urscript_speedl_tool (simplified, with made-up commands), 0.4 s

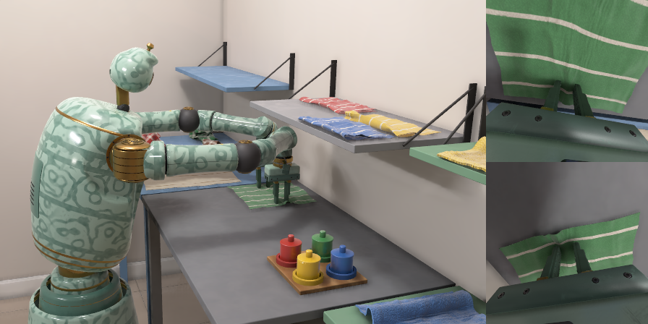R 136 614 1789, 0 100 1, -96 0 -29, 25. L 82 614 1957, 0 100 -1, -95 0 -30, 25. Base. Camera 1408, 0 26 97, 100 -1 0

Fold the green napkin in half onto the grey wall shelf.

right: speedl(in_tool([-0.002, 0.000, 0.000, 0.00, 0.00, 0.00]), a=5)
right: rq_move(217)
left: speedl(in_tool([0.001, -0.001, 0.000, 0.00, 0.00, 0.00]), a=5)
left: rq_move(215)
set_base([0.000, 0.000, 0.000])
